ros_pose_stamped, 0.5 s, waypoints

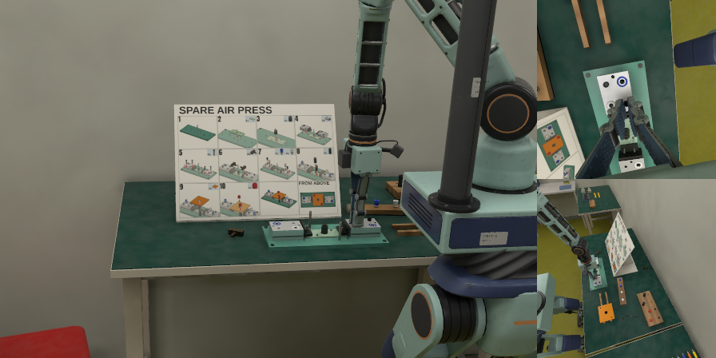R 297 192 58, 1 -1 -100, -100 -9 0, 8. Base. Camera -1107 630 649, 93 -15 -33, -15 -99 3
pose: {position: {x: 0.2966, y: 0.1915, z: 0.0580}, orientation: {x: 0.738, y: -0.675, z: 0.004, w: 0.000}}
gripper: {position: 0.0076}
base: {forward: 0.0000, left: 0.0000, turn_left: 0.000}

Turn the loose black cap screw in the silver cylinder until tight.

pose: {position: {x: 0.2955, y: 0.1922, z: 0.0590}, orientation: {x: 0.270, y: -0.963, z: 0.004, w: -0.006}}
gripper: {position: 0.0000}
base: {forward: 0.0000, left: -0.0002, turn_left: 0.000}
